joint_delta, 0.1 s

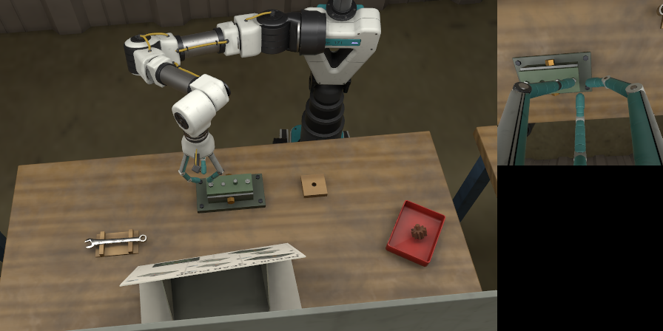R joints 111 73 -78 118 105 -110 164, 495 -387 130, 0 0 -100, -45 -89 0, 21, tips 0 -17 200, 15 9 200, -15 9 200. Torso joints 250. Base. Camera 1268 -207 1423, -53 -4 -85, -4 100 -2

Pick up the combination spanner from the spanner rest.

R500502500500499501498501t500500500i500500500m499500500 B499497500
